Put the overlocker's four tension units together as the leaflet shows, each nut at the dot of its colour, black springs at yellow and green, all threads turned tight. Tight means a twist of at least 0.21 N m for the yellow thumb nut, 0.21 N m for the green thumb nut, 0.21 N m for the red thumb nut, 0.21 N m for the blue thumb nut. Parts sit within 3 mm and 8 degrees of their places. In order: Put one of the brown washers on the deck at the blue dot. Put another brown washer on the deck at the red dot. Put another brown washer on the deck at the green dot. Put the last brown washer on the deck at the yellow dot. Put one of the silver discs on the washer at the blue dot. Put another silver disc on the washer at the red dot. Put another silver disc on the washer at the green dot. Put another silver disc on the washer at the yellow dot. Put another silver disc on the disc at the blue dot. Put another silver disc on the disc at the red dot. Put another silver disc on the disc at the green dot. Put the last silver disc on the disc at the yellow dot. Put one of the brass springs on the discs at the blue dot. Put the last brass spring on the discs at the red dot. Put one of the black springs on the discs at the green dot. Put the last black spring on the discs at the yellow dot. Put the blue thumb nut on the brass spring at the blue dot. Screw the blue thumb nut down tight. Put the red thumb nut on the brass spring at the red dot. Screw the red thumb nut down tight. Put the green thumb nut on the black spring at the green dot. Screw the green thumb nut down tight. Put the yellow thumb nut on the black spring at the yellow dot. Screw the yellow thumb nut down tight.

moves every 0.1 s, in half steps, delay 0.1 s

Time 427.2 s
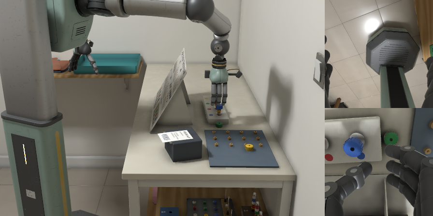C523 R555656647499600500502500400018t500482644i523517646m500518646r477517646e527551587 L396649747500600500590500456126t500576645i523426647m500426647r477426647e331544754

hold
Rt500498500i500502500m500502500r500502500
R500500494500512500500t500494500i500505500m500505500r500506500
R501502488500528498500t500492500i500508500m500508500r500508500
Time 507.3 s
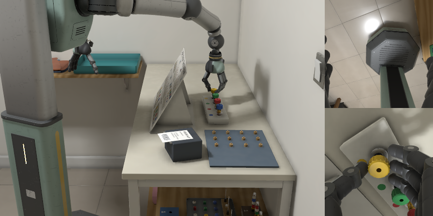C523 R559665710500600500589500454027t500477645i523521647m500522647r477519646e523559652 L396649747500600500590500456126t500576645i523426647m500426647r477426647e331544754

R496498500500584500500t500520492i500490497m500488496r500491497
R498496500500602500500
R498496500500606500500t500518492i500494498m500485495r500494498
R500496498500606500500t500517493i500496499m500483495r500496499
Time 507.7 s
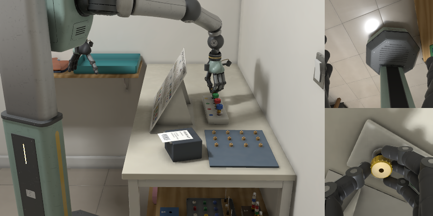C523 R558665710500600500555500417024t500482644i523513644m500523647r477512644e523562652 L396649747500600500590500456126t500576645i523426647m500426647r477426647e331544754

R500496498500606500500m500481495
R500496498500608500500r500498500
R500496496500606500500i500499500m500480494
R500496496500606500500i500499500r500499500
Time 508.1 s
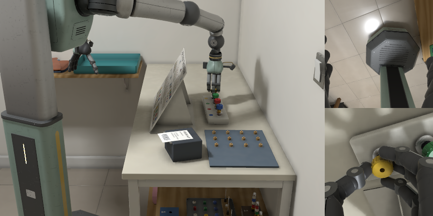C523 R559665711500600500480500402023t500483644i523509643m500524647r477508643e522565653 L396649747500600500590500456126t500576645i523426647m500426647r477426647e331544754

R500496496500608500500
R500494496500608498500
R500494496500606498500
R500494496500606498500
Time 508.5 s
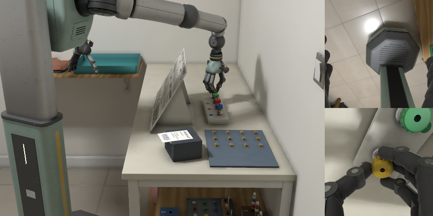C523 R559665710500600499416499446023t500483644i523508643m500524647r477508643e521568653 L396649747500600500590500456126t500576645i523426647m500426647r477426647e331544754

R500494496502606498500t500515494i500499500m500478493r500499500
R498494494502608498500
R498494494502606500500
R498494494500606500500
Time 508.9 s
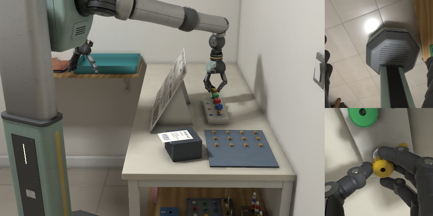C523 R560665709500600500402500522023t500484644i523508643m500525647r477507643e521571652 L396649747500600500590500456126t500576645i523426647m500426647r477426647e331544754

R496494496500606498500t500515494i500499500m500476493r500499500
R496494496500600498500
R496494496500592498500
R496494496500584498500
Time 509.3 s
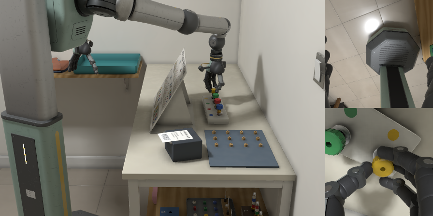C523 R559665709499600500452500588023t500484644i523507643m500525648r477506643e520573650 L396649747500600500590500456126t500576645i523426647m500426647r477426647e331544754

R494494498500578498500t500517493i500498500m500474491r500499500
R494494498500574500500
R494494498500570500500
R492496498500564500500i500501500
